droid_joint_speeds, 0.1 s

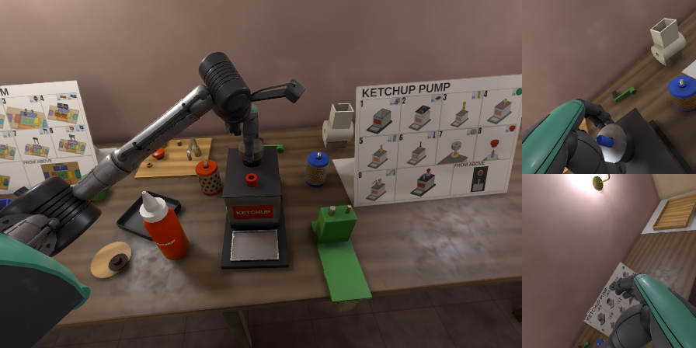R joints 81 72 -12 115 91 -90 109, 421 -265 584, 45 82 -37, 79 -55 -26, 96, tips 15 -12 123, 21 106 124, 4 106 125, -13 107 122, -28 104 102. L joints 46 45 -33 118 32 -101 59, 512 228 179, -1 -2 -100, -93 -36 1, 50, tips 15 -12 124, 24 -78 125, 6 -78 125, -10 -43 56, -22 -42 51. Torso joints 262. Base. Head 22 39. Camera 125 32 518, 65 29 -70, 37 -93 -4

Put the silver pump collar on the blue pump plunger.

[0.03, -0.01, 0.00, -0.01, 0.01, -0.02, 0.00, 0.00, 0.000, 0.000, 0.000, 0.000, 0.000, 0.000, 0.000, 0.000, 0.000, 0.000, 0.000, 0.000, 0.000, 0.000, 0.000, 0.43, 0.35, -0.52, 0.02, 0.35, 0.21, 0.34, 0.63, 0.000, 0.000, 0.000, 0.000, 0.000, 0.000, 0.000, 0.000, 0.000, 0.000, 0.000, 0.000, 0.000, 0.000, 0.000, -0.005, 0.000, 0.000, 0.00, 0.00, 0.00]
